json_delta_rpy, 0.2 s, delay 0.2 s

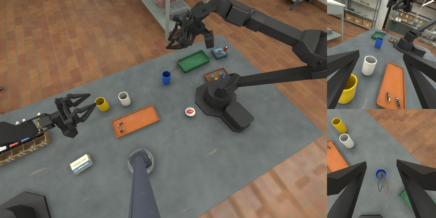R 284 -329 251, 46 44 -77, 71 -70 2, 45. L 274 42 168, 6 -99 -13, -96 -9 25, 66. Camera -108 -35 648, 37 -25 -89, -56 -83 0

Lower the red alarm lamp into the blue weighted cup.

{"right": {"position": {"x": -0.8, "y": -0.6, "z": 0.8}, "rotation": {"roll": -0.1, "pitch": 0.1, "yaw": 0.1}}}
